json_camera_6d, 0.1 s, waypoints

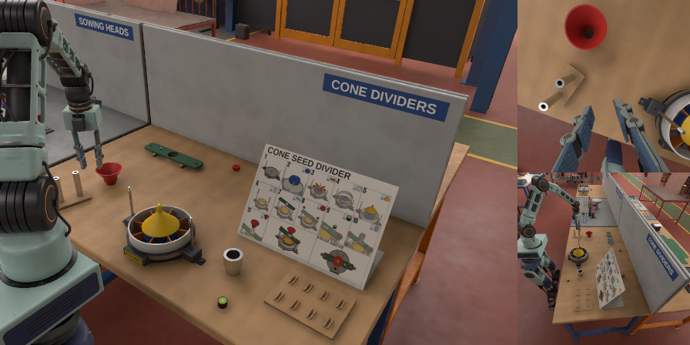R -530 -34 1330, -4 86 51, 100 0 7, 36. Base. Camera 1714, 5 -86 -52
{"arm": {"position": [-0.530, -0.034, 1.330], "rotation": [-0.061, -0.513, 0.856, 0.997, 0.003, 0.072], "gripper": 0.036}, "base": [0.000, 0.000, 0.000]}

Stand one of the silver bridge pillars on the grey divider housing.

{"arm": {"position": [-0.576, -0.048, 1.356], "rotation": [-0.070, -0.519, 0.852, 0.997, 0.001, 0.082], "gripper": 0.036}, "base": [0.000, 0.000, 0.000]}
